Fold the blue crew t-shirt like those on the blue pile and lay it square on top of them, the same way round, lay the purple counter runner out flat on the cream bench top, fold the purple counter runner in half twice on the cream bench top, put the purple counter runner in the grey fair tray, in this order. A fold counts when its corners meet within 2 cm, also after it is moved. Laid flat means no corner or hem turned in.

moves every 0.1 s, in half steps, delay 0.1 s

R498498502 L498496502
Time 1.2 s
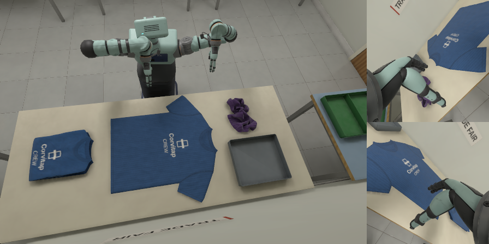C566 R466735426500600500506500400081t513490603i518589604m503590605e390691439 L559719446500600500494500600081t513510603i518411604m503410605e598720513

R492498498500502500500
R480498494500504500500
R466498490500508500500
R456498484500512500500
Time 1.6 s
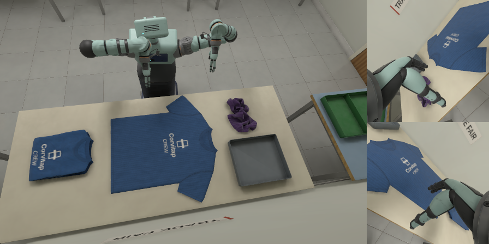C566 R462735424500600500502500400081t513490603i518589604m503590605e387691440 L559719446500600500494500600081t513510603i518411604m503410605e598720513

R444496478500516500500
R432498472500520500500
R424498468498522500500
R418498465498524500500
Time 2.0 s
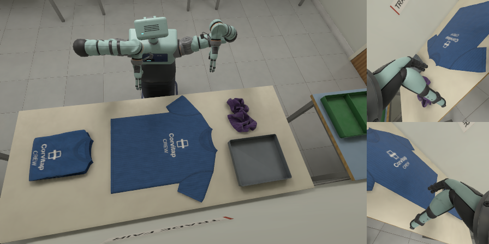C566 R448735417500600500488500401081t513490603i518589604m503590605e375693444 L559719446500600500494500600081t513510603i518411604m503410605e598720513

R414498463500524500500
R414500463500524502500
R414498463500526502500
R414498463500526502500
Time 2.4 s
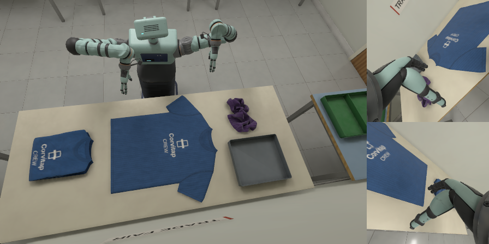C566 R432735410500600500472501404081t513490603i518589604m503590605e366696449 L559719446500600500494500600081t513510603i518411604m503410605e598720513

R414498461498524502500
R414498461498524500500
R414498463498524500500
R414498463500524502500
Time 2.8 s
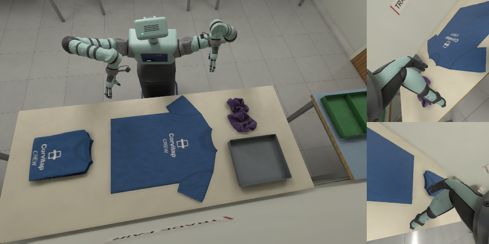C566 R411736400501600500453501412081t513490603i518589604m503590605e356702456 L559719446500600500494500600081t513510603i518411604m503410605e598720513

R416498463500526502500
R416498461498526502500
R416498461498524502500
R416498463498524502500
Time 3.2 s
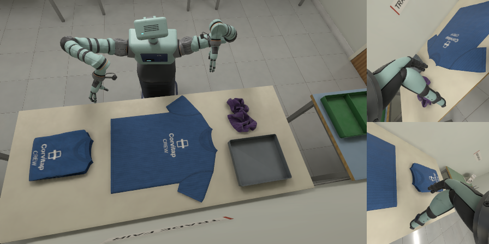C566 R394736392500600500439501421081t513490603i518589604m503590605e352704459 L559719446500600500494500600081t513510603i518411604m503410605e598720513

R414498463498524502500
R414498461498524500500
R418496463498524500500
R424498466500524502500
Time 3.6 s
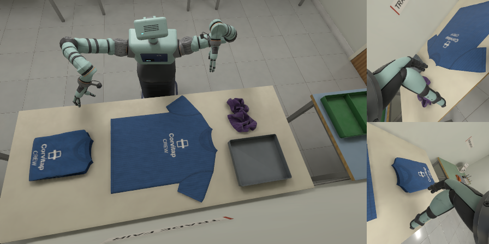C566 R374736383501600500424501435081t513490603i518589604m503590605e350708460 L559719446500600500494500600081t513510603i518411604m503410605e598720513

R434498470500520502500
R446496476498516502500
R456496482498512502500
R468496486498510502500
